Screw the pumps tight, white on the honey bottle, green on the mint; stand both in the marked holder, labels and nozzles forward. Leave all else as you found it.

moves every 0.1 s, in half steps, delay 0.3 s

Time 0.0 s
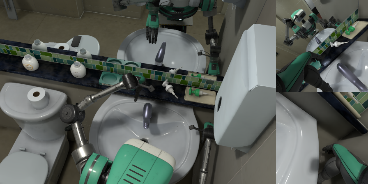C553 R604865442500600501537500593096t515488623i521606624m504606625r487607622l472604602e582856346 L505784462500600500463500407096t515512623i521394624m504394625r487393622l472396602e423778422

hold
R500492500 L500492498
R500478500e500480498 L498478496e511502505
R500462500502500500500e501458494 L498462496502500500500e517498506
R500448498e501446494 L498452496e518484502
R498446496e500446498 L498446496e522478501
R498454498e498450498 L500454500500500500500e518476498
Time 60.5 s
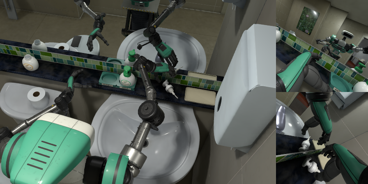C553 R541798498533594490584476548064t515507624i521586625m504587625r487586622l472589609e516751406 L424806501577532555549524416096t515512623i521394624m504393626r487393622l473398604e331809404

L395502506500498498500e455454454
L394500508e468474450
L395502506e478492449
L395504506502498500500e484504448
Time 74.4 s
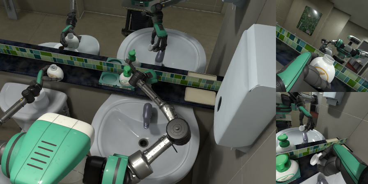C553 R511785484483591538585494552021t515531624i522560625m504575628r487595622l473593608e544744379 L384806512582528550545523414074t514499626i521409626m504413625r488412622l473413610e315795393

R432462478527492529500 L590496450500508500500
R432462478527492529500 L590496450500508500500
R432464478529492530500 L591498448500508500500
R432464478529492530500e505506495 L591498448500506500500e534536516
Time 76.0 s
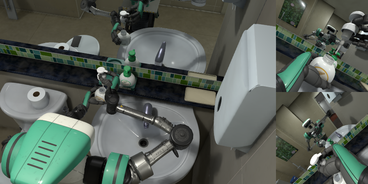C553 R457759468431521569572509569021t514531624i522560625m504575628r487595622l473594607e546756380 L456804470589528535529523407074t515500626i521409626m504413625r488412622l473413610e344821402

hold
hold
R500498498
hold
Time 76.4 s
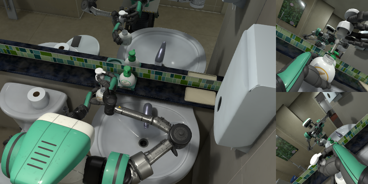C553 R455760468431521569572509569021t514531624i522560625m504575628r487595622l473594607e546758382 L457804470590528534528523407074t515500626i521409626m504413625r488412622l473413610e345822402

hold
R504506496504500500500 Lt503469499i499512501m500514499
R509514493510500501500e509528491
R511526493514500502500e509546491
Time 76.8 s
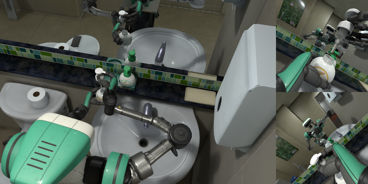C553 R455760468431521569572509569021t514531624i522560625m504575628r487595622l473595607e546758382 L457804470590528534528523407074t515500626i521409626m504413625r488412622l473413610e344822402

R511538493514500504500e509556489
R509546495510500503500e510556487
R502552496e503554492
R500546498e501546494
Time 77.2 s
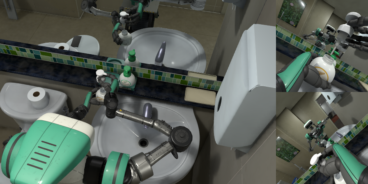C553 R457763467431516571572505569021t514531624i522560625m504575628r487595622l473595607e547763381 L457805470590528534528523407074t516500626i520409626m504413626r488412622l473413610e344822402

R498534500e500532496
R498520500e500516498
Re498508500
hold
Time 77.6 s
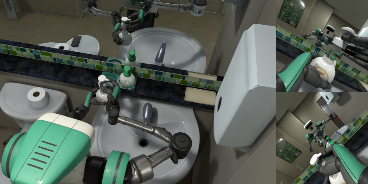C553 R458773466431512571572503569021t514531624i522560625m504575628r487595622l473595607e548775379 L457804470590528534528523407074t516500626i520409626m504413626r488412622l473413610e344822402

Lt501469500i501512501m500513499
hold
hold
hold
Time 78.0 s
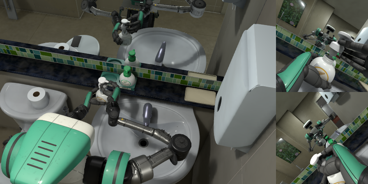C553 R458776467431512571572504569021t514531624i522560625m504575628r487595622l473595607e548777379 L457804470590528534528523407074t516500626i520409626m504413626r488412622l473413610e344821402

hold
L500500500
hold
hold
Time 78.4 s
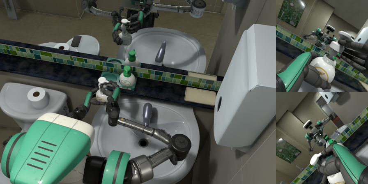C553 R458776467431512571572504569021t514531624i522560625m504575628r487595622l473595607e548777379 L457804470590528534528523407074t515500626i521409626m503413626r488412622l473413610e344822402

R500504500 L500498498
R500508500500500498500e500514498
R500510498502500498500e498522496
R500514498e498524496
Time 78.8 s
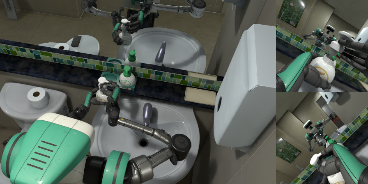C553 R458776467431512571572504569021t514531624i522560625m504575628r487595622l473595607e548777379 L457805470590528534528523407074t515500626i521409626m503413626r488412622l473413610e344822402

R498514498e498520496
R498514500e496520498 Lt502464498i499515501m501512498r500502500
R500508500e496518496
R500508498e498516496
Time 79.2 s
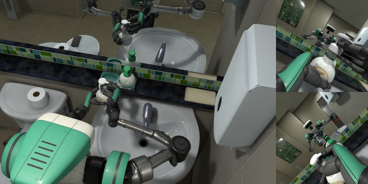C553 R458778466431512571572502569021t514531624i522560625m504575628r487595622l473595607e547781378 L457805470590528534528523407074t515500626i521409626m503413626r488412622l473413610e345822402

Re498510498 Lr500504500
hold
hold
Lr500505499
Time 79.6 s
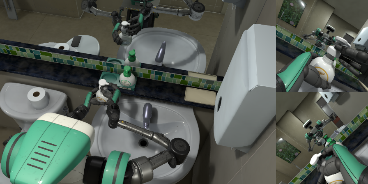C553 R458781467431512571572502569021t514531624i522560625m504575628r487595622l473595607e547785377 L457805470590528534528523407073t515499626i521409626m504413626r488413622l473413610e345822402

R500502500
R500510498
R500518496498500498500e499516494
R500516500e496520496
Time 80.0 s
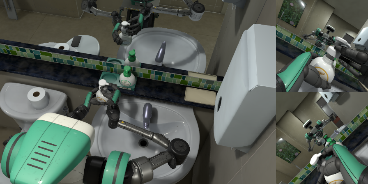C553 R458781466431512571572502569021t514531624i522560625m504575628r487595622l473595607e547785377 L457805470590528534528523407073t515500626i521409626m504413626r487414622l473413610e345822402

R499508506e494518499
R494504503e492516503
R490502499e492516503
R495504493e494516497
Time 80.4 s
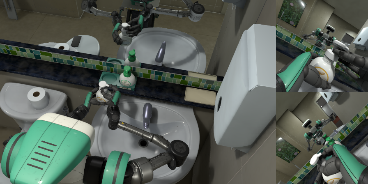C553 R458784466431513571572502569021t514531624i522560625m504575628r487595622l473595607e546788376 L457805469590528534528523407073t515500626i521410626m504413626r487415621l473413610e345822402

R501502490e499514492
R505502493e501514488
R508502499e501512488
R504502502e499512494
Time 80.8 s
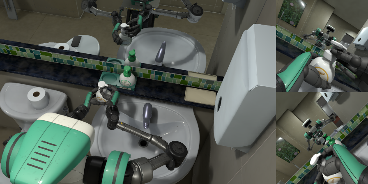C553 R457785466431513571572502569021t514532624i522560625m504575628r487595622l473595607e545791376 L457805470590528534528523407073t515500626i520410626m504414626r487415621l473413610e345822402

R498504504e494514501
Re494510501
hold
hold
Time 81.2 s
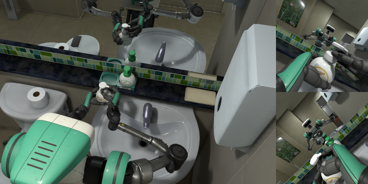C553 R458785466431513571572502569021t514532624i522560625m504575628r487595622l473595607e545794374 L457805469590528534528523407073t515500626i521410626m504414626r487415621l473413610e345822402

hold
Rt499501500i499501500m500493498
R498498500i500501500m500498500l500501500e496512500
Rt500500499m500501500e494518499
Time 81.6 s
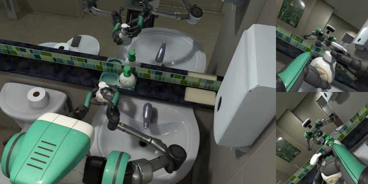C553 R457785466431513571572502569021t514532624i522560625m504576628r487595622l473595607e544796374 L457805470590528534528523407073t515500626i521410626m504414626r487415621l473413610e345822402

R498500500t500500499i501501500m500502500r500502500
Rt501499500i500502500m500502500r500503500l500502499
R500498500t501498500i500502500m500502500r500503500l500503499
Rt501494500i500507500m500504499r500506500l500505498
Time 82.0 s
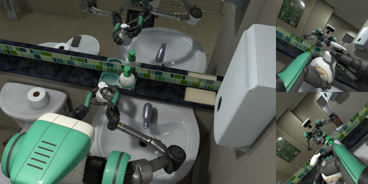C553 R457786466431514571572502569024t514530625i522561625m503576628r487595622l473595607e543798374 L457805470590528534528523407073t515500626i521410626m504414626r487415621l473413610e345822402

Rt500488500i500515500m501507498r500509500l500507496
Rt500483500i499520500m501510498l500506497
Rt500483500i499526498m501510498
Ri499513500m500505499
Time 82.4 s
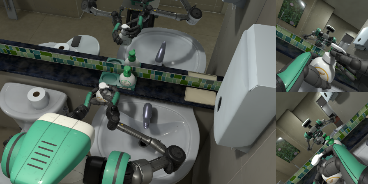C553 R457785467431513571572502569029t515527624i522564625m503579628r487599622l472598605e543798374 L457804470590528534528523407073t515500626i521410626m504414626r487415621l473413610e345822402

R500498500498498498500i500504500m500500499
R500498502487490486500i500497501m500497500
R500496504477480475500 L500498500500502500500
R499494508470464462500 L500498500500504500500
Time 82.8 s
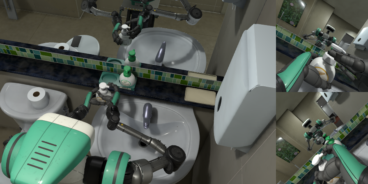C553 R457785467431513571572502569067t514509624i521590624m504590625r487607622l472604602e543798374 L457805470590528534528523407073t515500626i521410626m504414626r487415621l473413610e345822402

R501494510467450452500 L498498500500504502500
R499492508472440446500l500499501 L498498500500504502500
R497490508476434445500l500498501 L500498500498504500500
R495490509483430442500r500499500l500497502 L500498500498504500500
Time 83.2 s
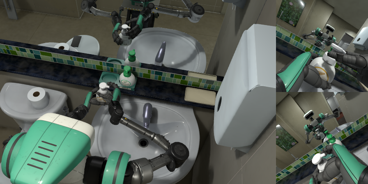C553 R457786467426536556561501579065t514507624i521587625m504587625r487607622l472604602e547788376 L457805469590528533527523406073t515500626i521410626m504414626r487415621l473413610e344822402

R491492507491424439500r500497500l500498501 L498498502500504500500
R488496503501420440500r500496500l500498501 L498498502500506500500
R488496501511418441500r500496500l500497501 L498498500500506500500
R488498497519418444500r500496500l500497502 L498498498500506500500
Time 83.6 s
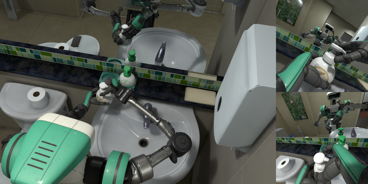C553 R457786468433573512518501598065t514507624i521587625m504587625r487607622l473601604e546773382 L458805469591529530524522406073t515500626i521410626m504414626r487415621l473413610e343820403

R491498495526416447500r500496500l500497502
R493500493531414457500r500496500l500496502e471486527 L500498500500504500500
R497500494527410475500r500496500e478498520 L500498500500506500500
R502500496518406488500r500496500l500497501 L500498500500506500500
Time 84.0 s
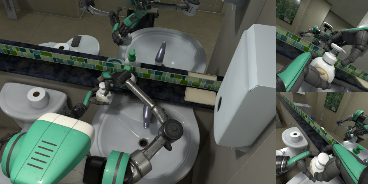C553 R456786467473595487458500591065t514507624i521587625m504587625r487601622l473598605e537766394 L457805470592529526520522405073t515500626i521410626m504414626r487415621l473413610e341819404

R504502500509402495500r500495500l500498501 L500498500500504500500
R502502504504400498500r500495500l500498501 L500498500498504500500
R500500504502398502500r500495500e426486546 L498498500498506500500
R500498502500408502500r500496500 L498498500500506500500
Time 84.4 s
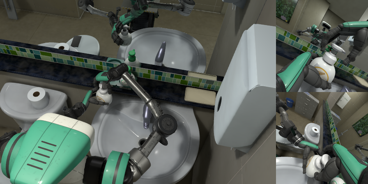C553 R456786467500600498410500545065t515507624i521587625m504587625r487596622l473592608e531766399 L457805469593529523516522404073t515500626i521410626m504414626r487415621l473413610e340817404

R500498500500432500500r500496500
R500500500500458500500
R502498500502480498500
hold
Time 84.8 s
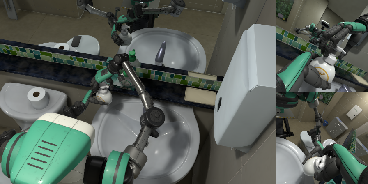C553 R456786468500600500404499473065t515507624i521587625m504587625r488590622l473590609e516765409 L457804470594529519513522403073t515500626i521410626m504414626r487415621l473413610e338815405

hold
R500500500500502500500
R500504500t500505500i500495500m500495500r500495500l500496500
R498512504t500511500i500490500m500489500r500490500l500490500
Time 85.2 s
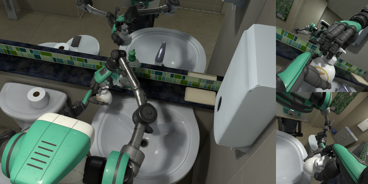C553 R456786468500600500411500454065t515507624i521587625m504587625r488588622l473590609e509763411 L457804469594529519512522403073t515500626i521410626m504414626r487415621l473413610e338815405

R499516506t500512500i500488500m500488500r500489500l499489500 L500498500498502500500
R499514506t500511500i500488500m500488500r500488500l499489500
R500508504t500510500i500488500m500488500r500487500l500488500
R500504500t500502499i500498499m500499499r500495500l500495500
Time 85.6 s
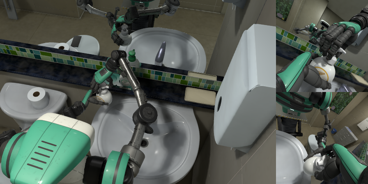C553 R456787468500600500411500455056t515511624i521582625m504582625r488583622l473585609e509764411 L457804469594529519513522403073t515500626i521410626m504414626r487415621l473413610e338815405

Rt501517496i500493498m500497498
Rt503531491i499487496m500494497 Li500514500m501512498r501503500
Rt503534490i499482496m500491497
Rt502533490i499479495m500487497r500499500
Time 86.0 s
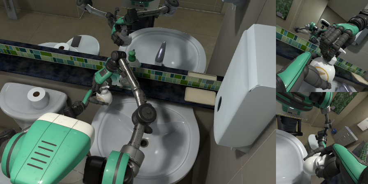C553 R456789469500600500411500455042t515517625i521574626m504574626r488569622l472571609e509765411 L457805470594529517512520403073t515500626i520410626m503414626r487415621l473413610e338815406

Rt502531490m501486497r500497500l500498500 Lr500505500
hold
hold
R500502500500520500500 L500496496500492500500
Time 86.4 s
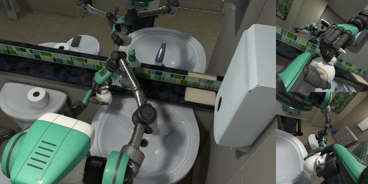C553 R456789469500600500411500455039t516522624i521575625m503576625r488570622l472572609e509765411 L457805470594529517512521403072t515500626i520411626m503414625r487414621l473413610e338815405

R498502500500542500500e546510481 L500496496500482500500
R500502498500568500500 L503496494502474500500
R498502496500588500500 L505496493502466502500e548544482
R498502498500598500500 L505496493502462502500e560544483
